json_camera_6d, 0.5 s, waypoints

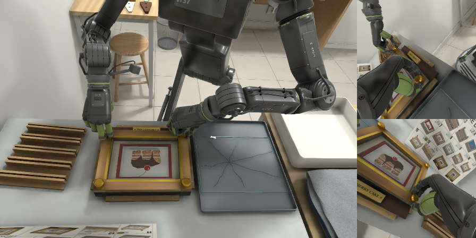R -215 35 742, -8 65 75, 7 76 -65, 15, tips 13 32 124, 25 61 125, 6 62 124, -10 40 63, -21 39 57. L 15 41 762, -9 66 75, 96 26 -12, 16, tips 16 -32 124, 24 -64 125, 6 -63 125, -10 -41 61, -22 -40 55. Base. Camera 1452, 9 -66 -75
{"right": {"position": [-0.215, 0.035, 0.742], "rotation": [0.994, 0.001, 0.109, 0.070, 0.756, -0.651], "gripper": 0.015, "thumb": [0.013, 0.032, 0.124], "index": [0.025, 0.061, 0.125], "middle": [0.006, 0.062, 0.124], "ring": [-0.010, 0.040, 0.063], "little": [-0.021, 0.039, 0.057]}, "left": {"position": [0.015, 0.041, 0.762], "rotation": [0.274, -0.706, 0.653, 0.958, 0.262, -0.119], "gripper": 0.016, "thumb": [0.016, -0.032, 0.124], "index": [0.024, -0.064, 0.125], "middle": [0.006, -0.063, 0.125], "ring": [-0.010, -0.041, 0.061], "little": [-0.022, -0.040, 0.055]}, "base": [0.000, 0.000, 0.000]}

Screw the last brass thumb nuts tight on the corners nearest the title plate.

{"right": {"position": [-0.215, 0.035, 0.741], "rotation": [0.919, 0.344, -0.192, -0.384, 0.672, -0.633], "gripper": 0.001, "thumb": [0.020, 0.058, 0.113], "index": [0.022, 0.050, 0.121], "middle": [0.006, 0.051, 0.119], "ring": [-0.010, 0.040, 0.058], "little": [-0.021, 0.040, 0.053]}, "left": {"position": [0.015, 0.042, 0.762], "rotation": [0.666, -0.519, 0.536, 0.740, 0.550, -0.386], "gripper": 0.001, "thumb": [0.016, -0.049, 0.118], "index": [0.022, -0.054, 0.122], "middle": [0.006, -0.056, 0.122], "ring": [-0.010, -0.041, 0.058], "little": [-0.021, -0.040, 0.054]}, "base": [0.000, 0.000, 0.001]}
